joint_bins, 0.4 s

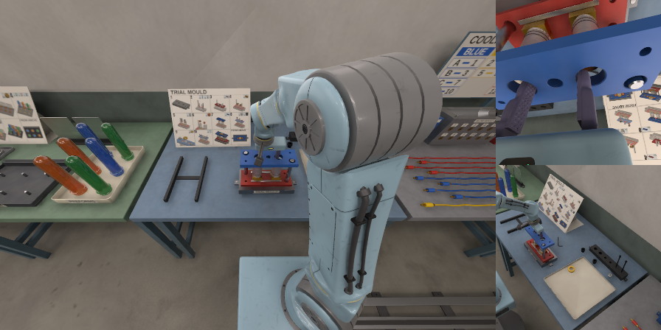R joints -42 15 -28 113 -8 53 -3, 480 131 175, 14 0 -99, 0 100 0, 53. Torso joints 430. Base. Head 0 47. Camera 20 185 617, 68 0 -73, 0 -100 0

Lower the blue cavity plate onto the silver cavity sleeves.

129 130 129 132 132 121 129 155 128 128 128 128 128 128
